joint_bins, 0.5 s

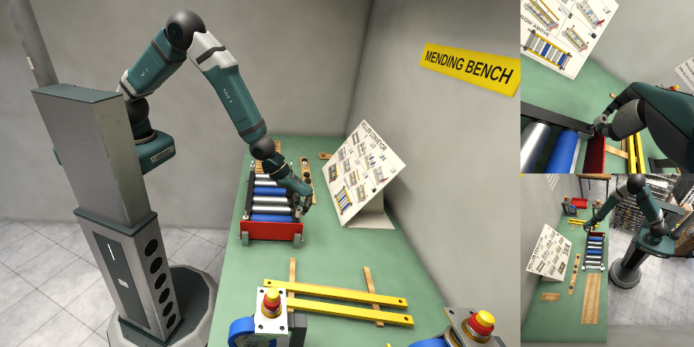R joints 88 41 108 -8 0, 100 -588 128, 1 -4 -100, 4 -100 4, 6, tips 15 33 124, 16 63 125, 7 45 64. Torso joints 750. Base. Camera -548 -728 654, 79 33 -52, 40 -92 2

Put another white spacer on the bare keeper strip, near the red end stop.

128 134 126 124 128 0 128 128 128 128 128 128 128 128 128 128 128 128 128
